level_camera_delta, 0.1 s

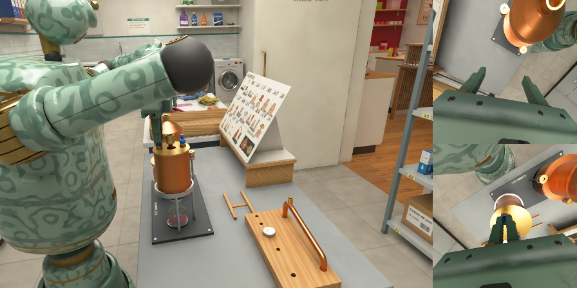R -174 269 749, -1 100 0, 5 0 100, 9. L -219 261 1114, 4 100 -8, -87 0 -49, 79. Base. Camera 582, -1 36 93, 100 3 0

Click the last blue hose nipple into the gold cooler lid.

R500497500500500500491 L500500500 B500500500
